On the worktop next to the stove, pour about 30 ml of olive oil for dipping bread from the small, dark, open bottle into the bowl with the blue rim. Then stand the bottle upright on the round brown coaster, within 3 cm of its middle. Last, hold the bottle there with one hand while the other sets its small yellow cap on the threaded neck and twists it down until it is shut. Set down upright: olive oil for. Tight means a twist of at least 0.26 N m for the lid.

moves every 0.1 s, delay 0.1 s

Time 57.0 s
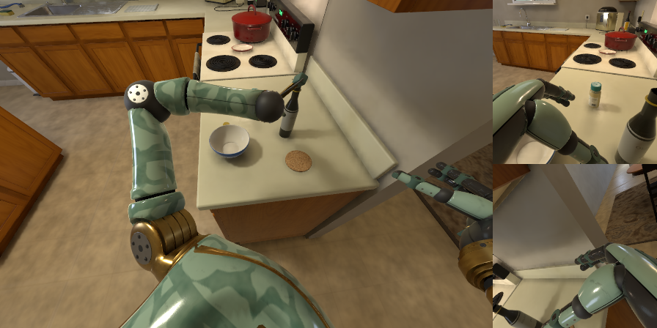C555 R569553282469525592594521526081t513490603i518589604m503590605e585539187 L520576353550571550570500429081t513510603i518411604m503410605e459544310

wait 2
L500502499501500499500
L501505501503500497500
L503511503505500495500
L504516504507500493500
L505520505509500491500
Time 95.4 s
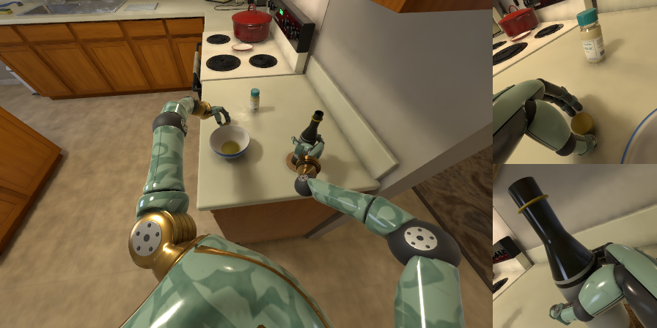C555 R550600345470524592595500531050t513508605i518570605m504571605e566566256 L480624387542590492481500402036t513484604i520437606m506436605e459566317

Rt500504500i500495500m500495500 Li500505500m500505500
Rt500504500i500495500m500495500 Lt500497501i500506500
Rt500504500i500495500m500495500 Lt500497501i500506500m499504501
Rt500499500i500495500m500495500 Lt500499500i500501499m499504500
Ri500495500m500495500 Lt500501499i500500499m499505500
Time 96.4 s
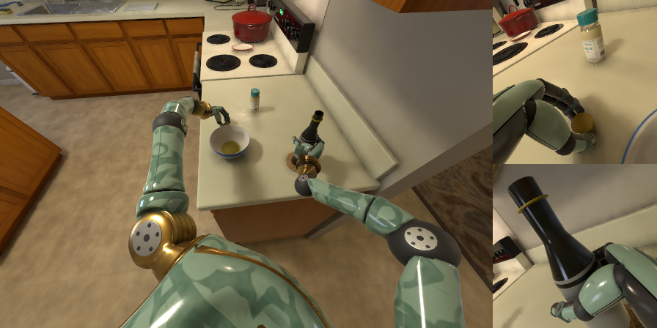C555 R550600345470524592595500531034t513510605i518558605m504556605e566566256 L480624387542590492481500402025t513482604i520444605m505445605e459566317

Rm500495500 Lt504466486i498516494m499515493
Rm500495500 Lt504467486i497518494m499517493
Rm500495500 Lm499518492
Rm500495500
Rt500508499i500496499m500498499
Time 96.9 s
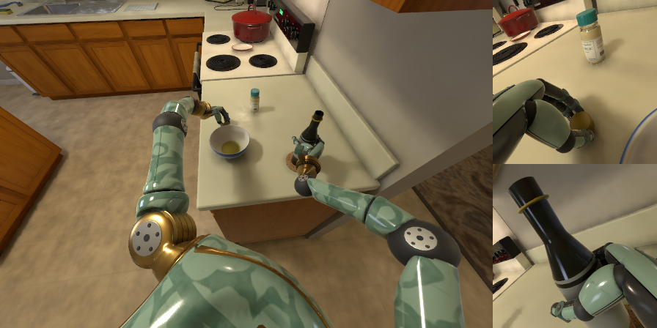C555 R550600345470524592595500531032t513510605i518559605m504550606e566566257 L480624387542590492481500402021t513478604i519444605m503445605e459566317

Rt501523496i500487497m500495497
Rt503535490i499480493m500491495
Rt503534488i499480492m500488494
Rt503530490 Lt502467485m502516493
R501502498t502526492m501488494
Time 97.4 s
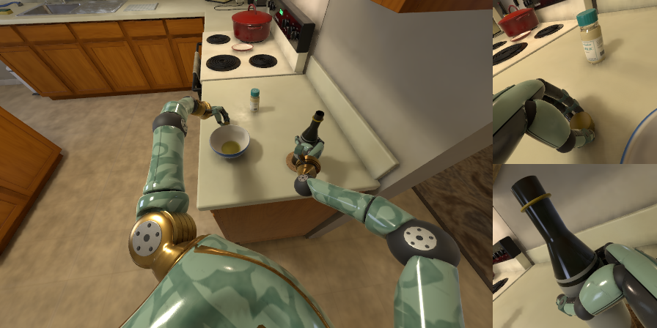C555 R550600345470524592595499531015t513522602i516552602m503547604e566566257 L480624387542590492481500402021t514479604i518444605m503445605e459566317

R501504498t502524493i501484495
hold
R501503498
Rt501526491i498485495m500490495 Lt500474490i499515495m499514494
Lt500475491i499514496m499513495
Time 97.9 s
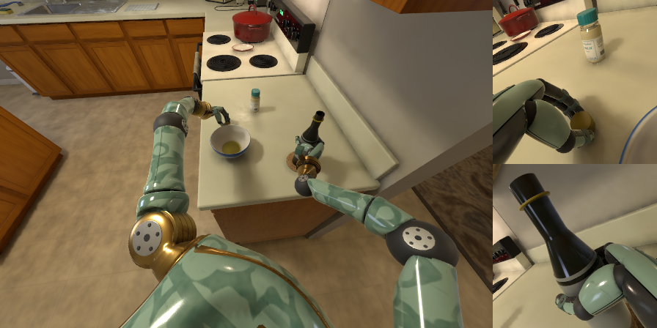C555 R550601345470524592595500531016t514520602i519552603m504547604e567566257 L481624388542591492481500402022t513478604i519444605m506445605e460566317

Lt501472489i499515495m499514494
hold
Lt502475491i498513496m500513495e495505499
Lt502477492i498512496m500512495e490507499
Lt502478493i498511496
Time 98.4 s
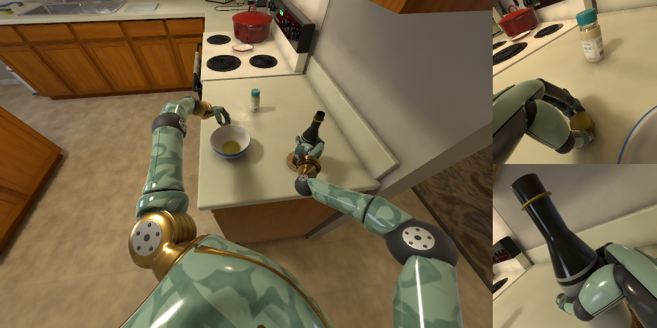C555 R550600346470524592595499531016t514521602i517552603m504547603e567566257 L481624388542591492481500402022t511479604i520445605m505444605e459566317

Lt502481494i498510497m500510496e492507498
Lt502479494m499511496
L500500497m499510496e493509499
Lt502482495i499509498m499509497e494509499
Lt503480494i499510497m500510496e495508499
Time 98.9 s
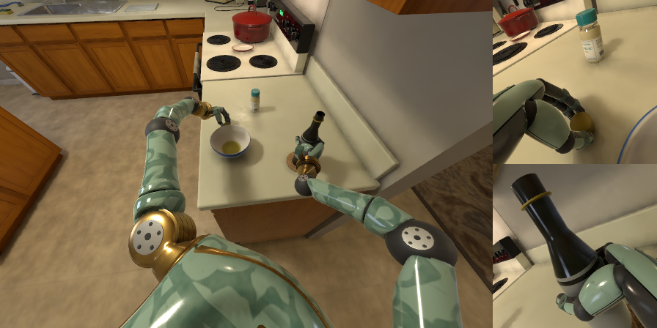C555 R550600346470524592595499531016t514521602i517552603m504547603e566566258 L481624388542590492481500402022t511479604i520445605m505445605e454569317

Le495508498
R500503498500500501500 Le495509499
Rt500525492m500490495 Lt502482495i498508497m500508497
L501499497t502481495i498509497m499509497e497507500
L501496497e497505499
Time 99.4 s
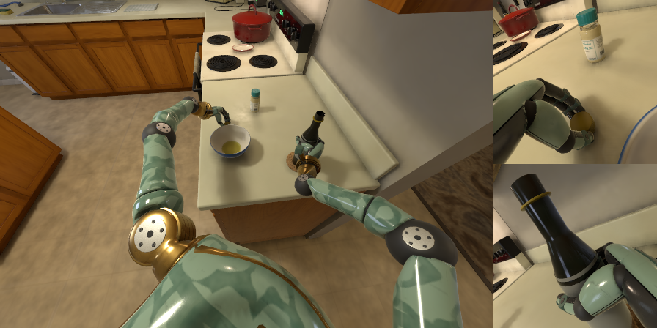C555 R550600346470524592595499531016t514521602i517552603m504547603e566566257 L481624388542591492481500402022t512479604i520445605m506445605e451572316

L501490497t502485496i499507498m500507498
L504480495500499500500t502486497
L507472492500497500500
L512465488500495500500t502486496
L518461485500493500500t502483496i498508498m499508497
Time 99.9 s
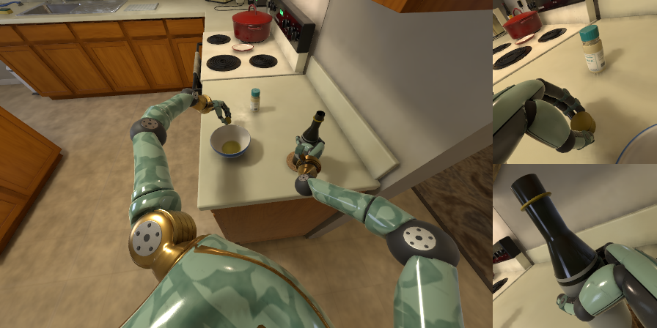C555 R550600345470524592595499531016t513521602i517552603m504547603e567566257 L483615386542591493484500401023t513480605i520445605m506444605e448567314

L526462480500491500500t502481494i498509497m499509496e493473490
L532465475500489500500t502480494i498510497m499510496e498471490
L536468473500487500500e508466491
L538471471500485500500e517464491
L538473471500485499500
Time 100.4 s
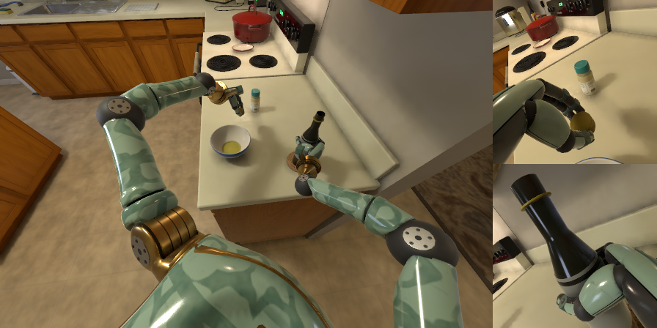C555 R551600346470524592595499531016t513521602i517552603m504547603e567566257 L499596375542591502504500400022t513479604i520445605m505445605e446550308

L538473471500485499500
L538473472500485499500
L538473472500485499500
L538472472499485499500
L539473472499485499500e539486487
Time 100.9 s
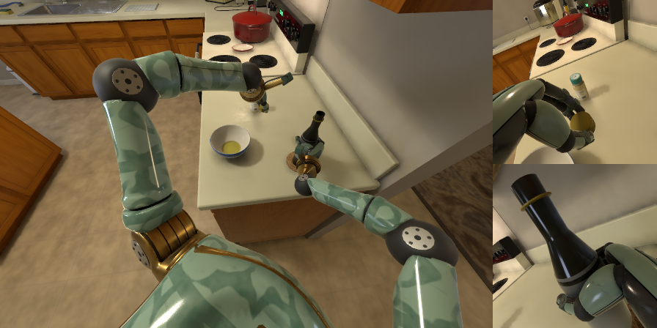C555 R550600346470524592595499531016t513521602i517552603m504547603e566566258 L519581361539591515533501405022t513479604i520445605m505445605e462532301

L539473472500486499500
L538473472500486500500
Rt499525492m501489494 L539474472500486500500
L539477472500486499500
L535483474500487499500
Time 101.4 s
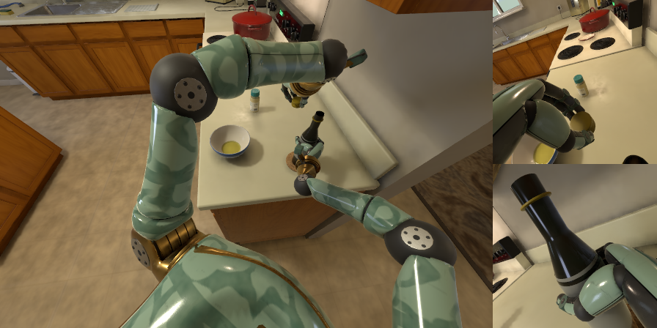C555 R550601346470524592595500531015t513521602i517552603m505546603e566567258 L540566347534591525557501418022t513479604i520445605m505445605e486527291

L529489479500490500500
L520497485500493500500e528518497
L511503491500496499500e515513501
L503504496t501485496i499508498m500507498
L500504498t501487497i499507498m500506498
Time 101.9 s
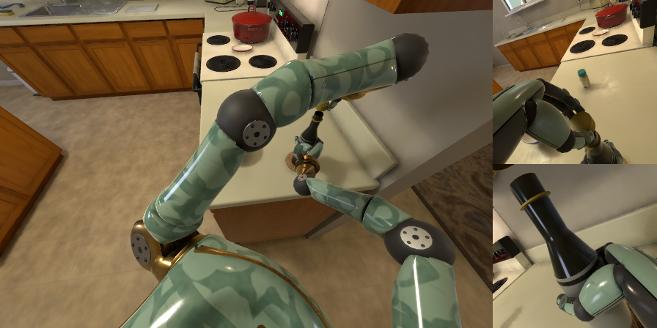C555 R549601346470524592595500531015t513521602i518551602m507546603e565566258 L551563339531591529569500428022t513479604i520445605m505445605e503533286

hold
hold
hold
hold
Rt501525493 L499500499
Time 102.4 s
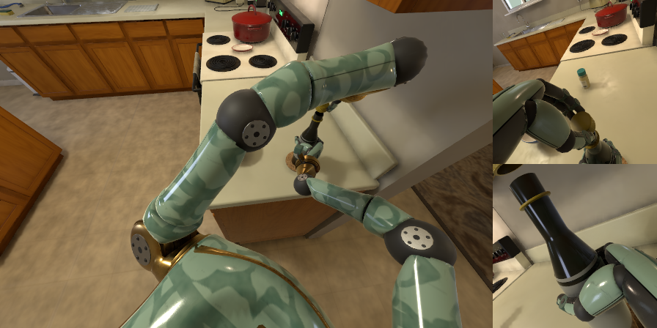C555 R549601346470524592595500531015t513521602i518551602m507546603e565566258 L551564339531591529569500427023t513480605i520444605m505444605e503533286

L498501500
hold
hold
R500503499 L500501499499500502500
R500504499 L500502499498500503500
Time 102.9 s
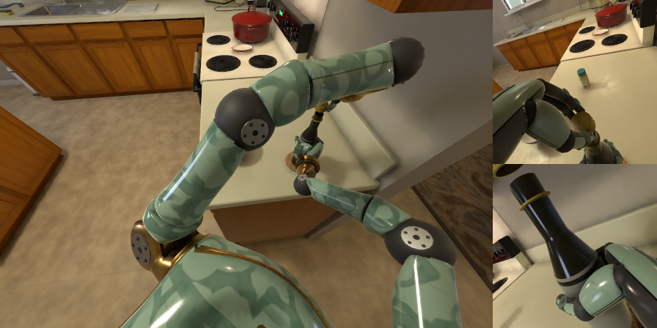C555 R549601346470524592595500531015t513521602i518551602m507546603e565567258 L551564339530591529569500427023t513480605i520444605m505444605e503534287

L501503499497500504500
L501504499496500505500
L501504499496500505500
L500503498497500503500
hold
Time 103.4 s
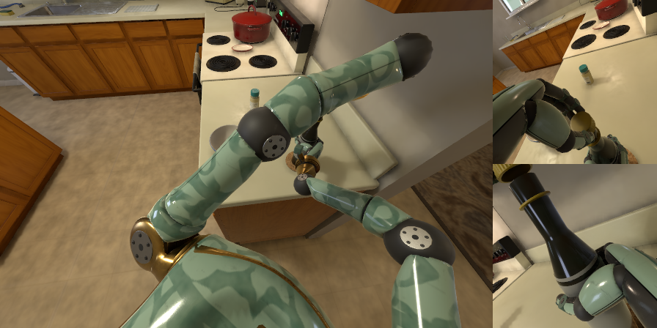C555 R549601346470524592595500531015t514521602i518551602m507546603e565567258 L551566339523595523569501427023t513480605i520444605m505444605e508540287

L498501499500500501500
Rt501526492
L499501499
hold
hold
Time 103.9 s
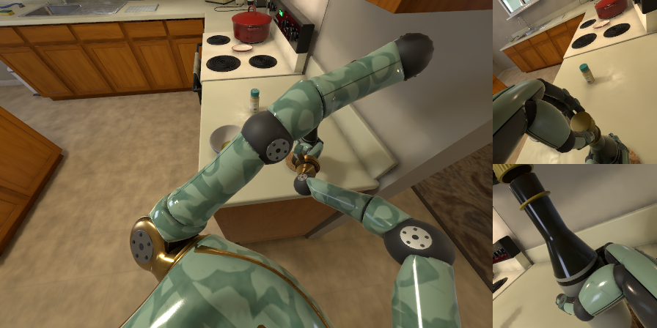C555 R550601346470524592595500531015t514521602i518551602m507546603e565567258 L551566339522595522569501427023t513480605i520444605m505444605e510541287

hold
L499502499
Rm497489494 L499504499
L499506498
L498507498
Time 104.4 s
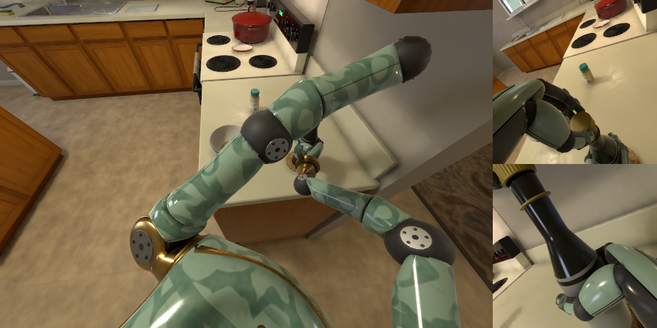C555 R550600346470524592595500531015t514521602i517551602m504546603e565567258 L551567339522595522569501427023t513480605i520444605m505444605e509541288

Rm502492496 L498508499
L499507499
L499505499
hold
Rm500491495 Lt501485496i499508497
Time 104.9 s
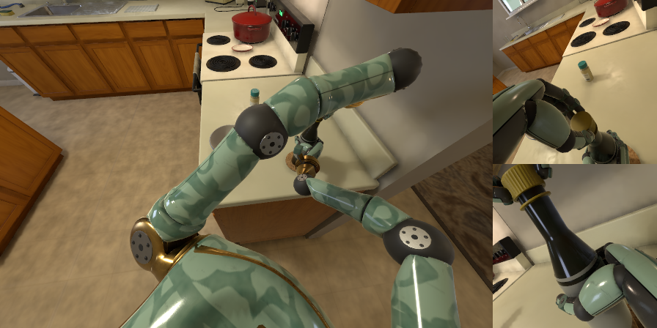C555 R549601346470524592595499531015t514521602i517551602m504546603e565567259 L551570339522595522569501427023t513480605i520444605m505445605e507539288

Lt501483495i498509497m500507497
Lt501481495i498510497m500508497
L499501500500502500500t501481494i498511497m500509497
L499501501500513500500
L499501501500525500500
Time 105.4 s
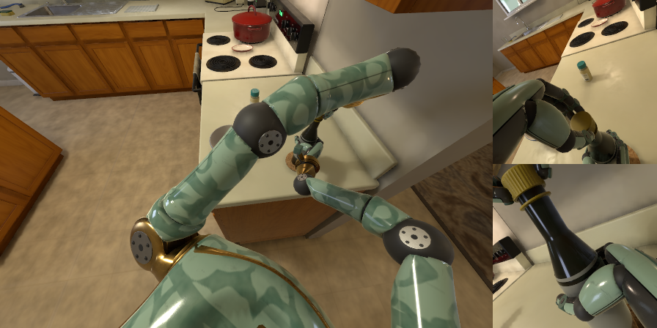C555 R549601346470524592595499531015t514521602i517551602m504546603e565567259 L551570339523595521566501425022t513480604i519445605m505445605e507539288

L498501500500530500500e465480512
L499502500499531500500
L500502501499532500500t499482495i499510497m501507497
L500502501500532500500t499481495i499511497m500508497
Rt500526492 L500502501500532500500
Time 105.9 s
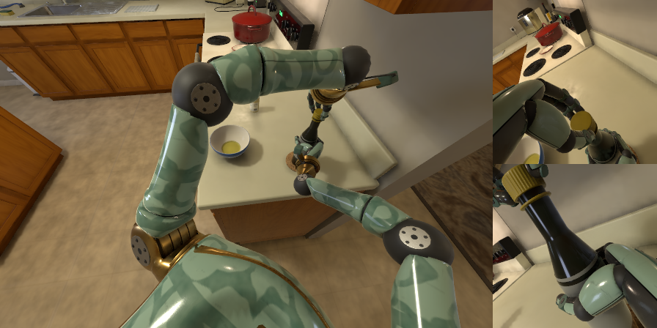C555 R550601346470524592595499531015t514521602i517551602m504546603e565567259 L551570339531595505515500401022t514480604i520444605m505445605e490530294

L501502501500532500500
R500505499 L501502501500531500500
L501502501500531500500
L501502501500532501500e489522522
L502502501500532501500
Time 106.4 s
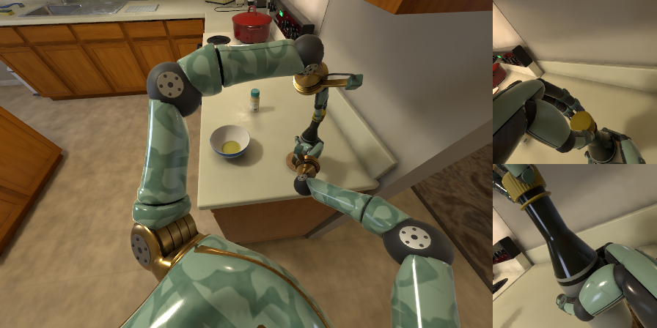C555 R550601346470524592595499531015t513521602i517551602m504546603e566567259 L552570340528595486451501413022t513479604i520444605m505445605e476536306

L502502500499531500500
L502502500499531500500
L502502500500532500500
L502502499500530500500
L501502499500519500500
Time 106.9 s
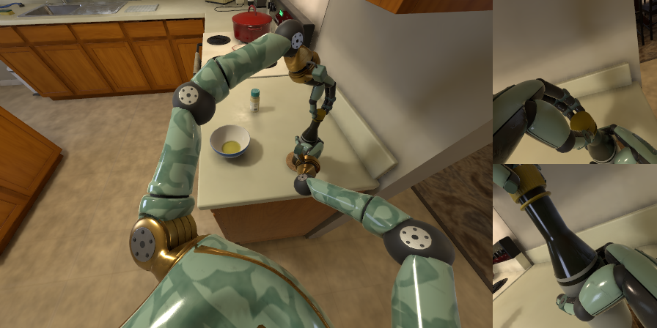C555 R550601346470524592595499531015t513521602i517551602m504546603e566567258 L552570340515595473411501453022t513479604i520444605m505445605e483546311

L501502498
hold
hold
Rt499526492i500486496 Lt500486496i499508497m500507497
Lt500495499i499503499m500502499
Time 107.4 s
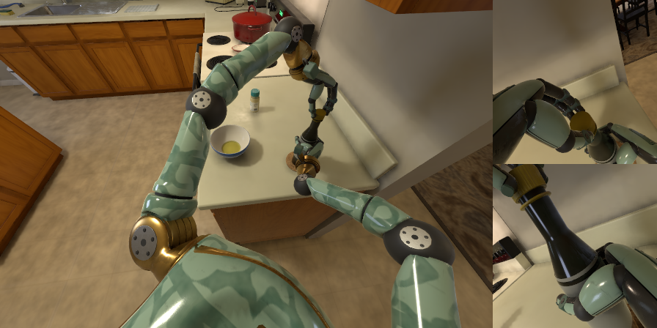C555 R550601346470524592595499531015t513521602i517551602m504546603e566567258 L552570340514595472409501459022t513479604i520445605m505445605e485547311

Lt500501500i500499500m500499500
Lt500502500i500498500m500498500
Lt500503500i500497500m500497500
Lt500504500i500496500m500496500
Lt500506500i500493500m500492500
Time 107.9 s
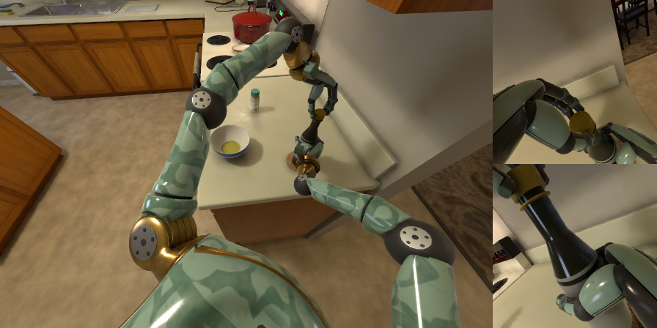C555 R550601346470524592595500531016t513521602i518552603m504546603e566567258 L552570339514595472409501459029t512483604i520441605m505441605e485547311

Lt500504500
Lm501496500
hold
L500501499500498500500
L499501499500487500500
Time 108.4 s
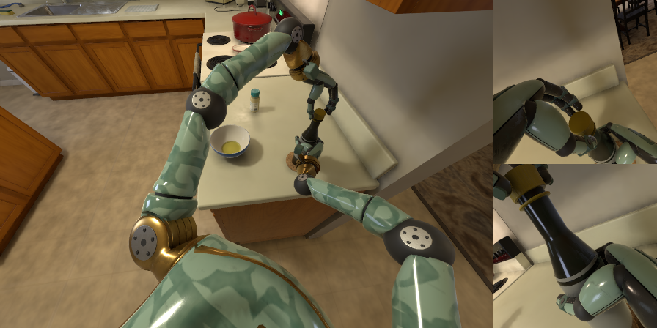C555 R550601346470524592595500531016t513521602i518552603m504546603e566567258 L552570339514595472409501458039t512486604i520435605m505435605e484547311

L499500498500475500500
L499500497500469500500e481484495
L499500498500468500500
L499499498500469500500
L500499497500469500500
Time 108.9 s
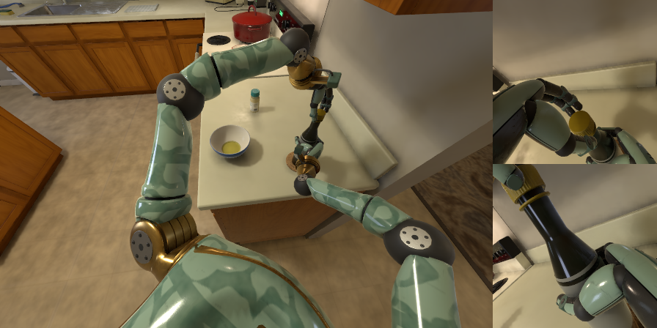C555 R550601346470524592595500531016t513521602i518552603m504546603e566567258 L552571339525595482439501421039t512486604i520435605m505435605e476540309

L500500497500468500500
L500500498500468500500
L500500498500468499500e520490483
L500500498500469499500
L500500498500469500500
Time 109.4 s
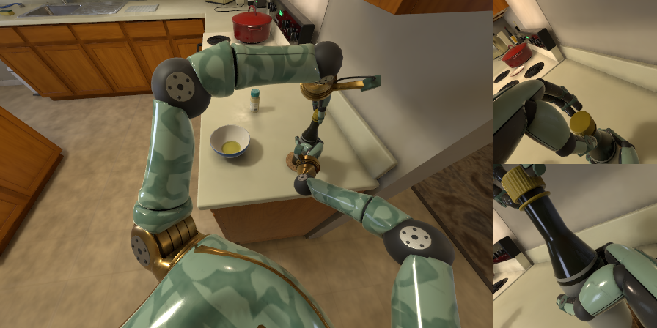C555 R550601346470524592595500531016t513521602i518552603m504546603e566567258 L551570339531595499495501400039t512486604i520435605m506435605e482530299

L501499497500469500500
L501500496500469500500
L501500497500468500500t500498500
L501501498500468500500t500499500i500501500m500501500
L501501498500471500500t500495500i500504500m500504500
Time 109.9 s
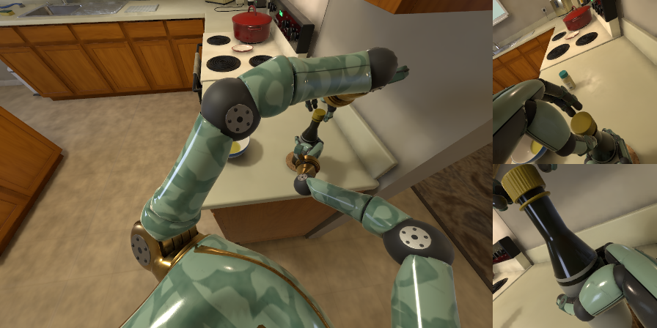C555 R550601346470524592595500531016t513521602i518552603m504546603e565567259 L551570339527595517552500415038t512486604i520435605m506435605e498532290

L501501498500483500500t500495500i500505500m500505500
L500500498t500495500i500505500m500505500
Lt500496500i500505500m500505500
Lt500496500i500505500m500505500
Lt500496500i500503500m500505500
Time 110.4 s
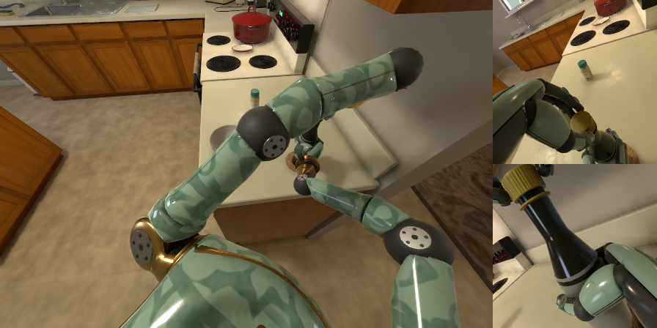C555 R550601346470524592595500531016t513521602i518552603m504546603e565567258 L551570339523595522569500428027t513480605i520441605m505441605e508540288

Lm500501500
Lt501489497i499505498m500504498
Lt502482495i498508498m499507497
Lt502480493i498510497m499509496
L499501499500502501500t502480493i498511497m500510496
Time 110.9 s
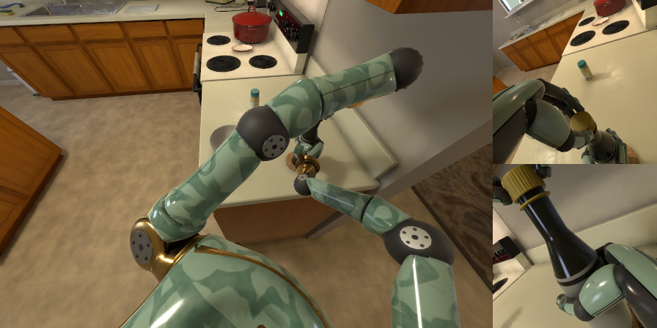C555 R550601346470524592595500531016t513521602i518552603m504546603e565567258 L552570339523595522569500427023t512478604i520442605m505443605e508540288

L499501500500513501500t502481494i499511497
L498501501500525500500m500510497e468476509
L497500501500530499500
L498500501500532499500
L500501500500532500500
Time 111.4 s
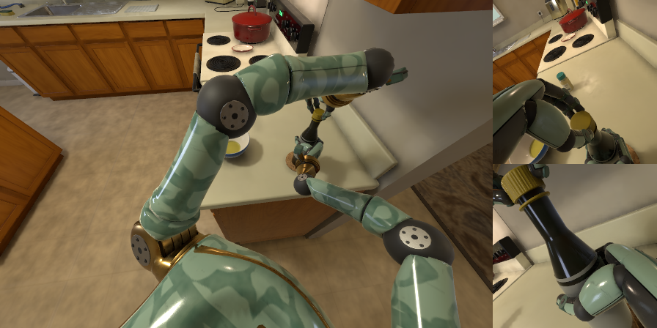C555 R550601346470524592595500531016t513521602i518552603m504546603e565567259 L551570339529595512538501407022t513478604i520443605m505444605e497531290

L500501500500531500500
L500501501500531500500e472505521
L500501501499532500500
L500501501499532500500
L501501500500531500500
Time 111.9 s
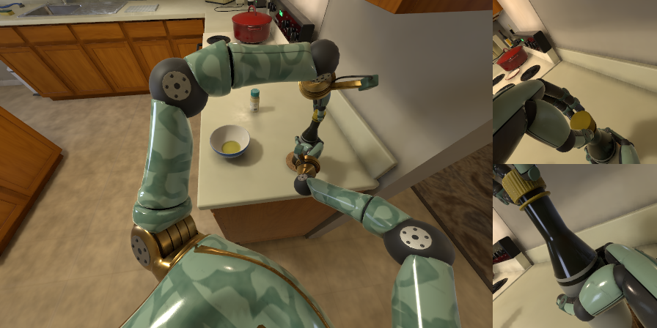C555 R550601346470524592595500531016t513521602i518552603m504546603e566567258 L551570339531595493478500402022t513478604i520443605m505443605e481531299

L501502500500531500500
L501502500500532500500
L501502500500532501500
L502502499500532501500
L502502499500532500500
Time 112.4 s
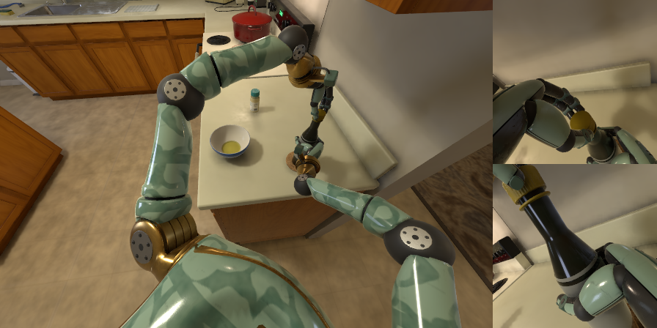C555 R550601346470524592595500531016t513521602i518552603m504546603e566567258 L551570339522595478427501431022t513478604i520443605m505443605e476540309

L502502499500530500500t500481494
L501502498500519501500
hold
Ri499485495m500491496
hold
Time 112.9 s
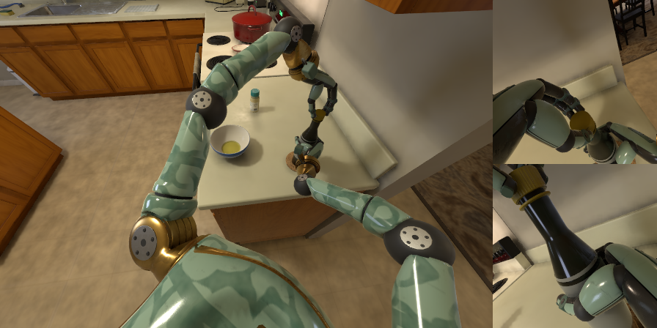C555 R550601346470524592595500531016t513521602i518552603m504546603e565567258 L551570339513595472408501460022t512478604i520443605m505443605e485547311

Lt500485496i499508498m500507497
Lt500495499i500503499m500503499
Lt500501500i500499500m500499500
Lt500502500i500498500m500498500
Lt500503500i500497500m500497500
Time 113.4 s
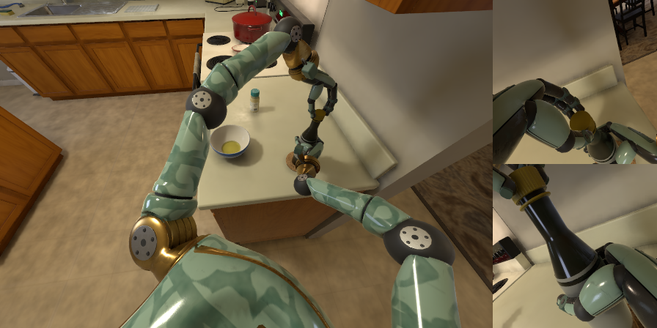C555 R550601346470524592595500531016t513521602i518551603m503546603e565567258 L551570339513595472408501460025t512479604i521441605m505442605e485547311

Lt500504500i500496500m500496500
L500501498500500500500t500507500i499494500m500493500
L500500498t500505500i499496500
Lm500497500
hold
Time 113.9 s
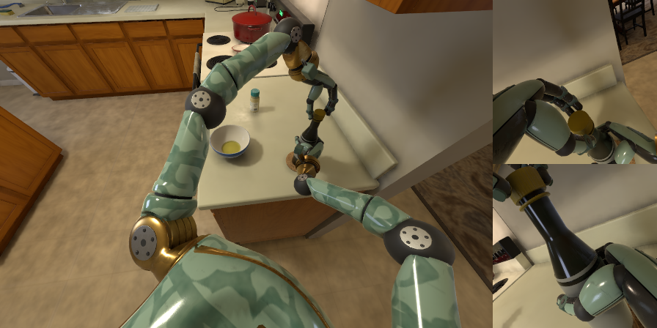C555 R550601346470524592595500531016t513521602i518551603m503546603e566567258 L551570339513595472408501460038t512485604i520436605m505435605e484547311

L501500499500498500500
L500500499500488500500
L499501498500476500500e477490500
L498501498500471500500
L499500498500470500500
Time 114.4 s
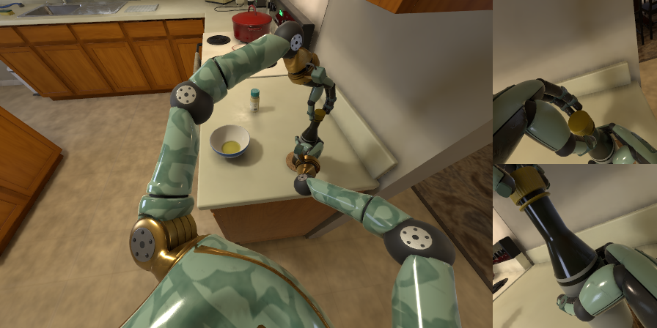C555 R550600346470524592595500531016t513521602i518551603m503546603e566567258 L551571339519595475420501440038t512486604i520436605m505435605e479544311

L500500497500470500500
L500500497500470500500
L500500498500470500500e508483485
L500500498500470500500
L500500498500470500500
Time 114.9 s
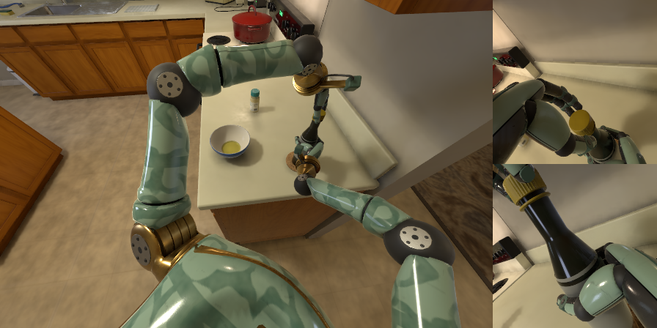C555 R550601346470524592595500531016t513521602i518551603m502546603e566567258 L551571339529595490465500406038t512486604i520436605m505435605e477534304

L500500498500470500500
L501500498500470499500
L501500498500470499500
L501500498500470500500e530505487
Rt499525492m502490494 L501500498500470501500t501499500
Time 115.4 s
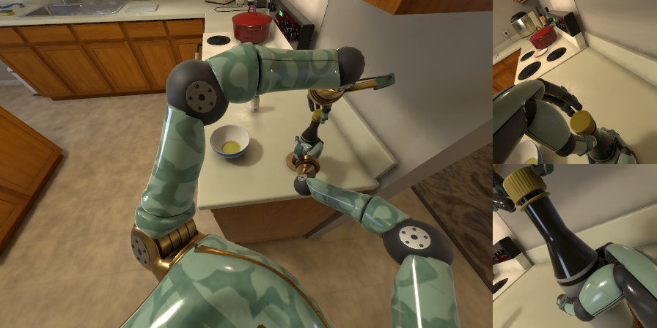C555 R550601346470524592595500531016t513521602i518551603m502546603e565567259 L551571339531595507521500402038t512486604i520436605m505435605e488529294

L501501498500470500500i500501500m500502500
L501501498501472500500t500495500i500504500m500504500
R500504499 L500500498501483500500i500505500m500504500
Lt500496500m500504500
Lt500496500i500504500m500504500
